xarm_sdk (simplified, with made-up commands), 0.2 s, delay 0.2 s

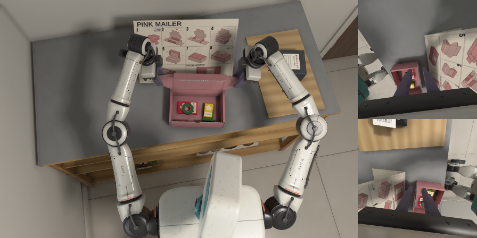R 570 -164 173, 2 21 -98, -100 9 0, 34. L 595 145 177, -2 -21 -98, 100 -8 0, 36. Base. Camera 12 107 1373, 32 -2 -95, -6 -100 0
right.set_servo_cartesian([570.2, -163.9, 172.6, -180.0, 12.1, -94.9])
right.set_gripper_position(227)
left.set_servo_cartesian([595.5, 145.5, 176.9, -180.0, 12.3, 85.5])
left.set_gripper_position(236)
base.move(0.0, 0.0, 0.0)

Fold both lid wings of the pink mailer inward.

right.set_servo_cartesian([570.0, -163.8, 172.7, -180.0, 12.1, -94.9])
right.set_gripper_position(1)
left.set_servo_cartesian([595.5, 144.2, 174.6, -179.9, 12.3, 85.5])
left.set_gripper_position(11)
base.move(0.2, -0.1, 0.0)
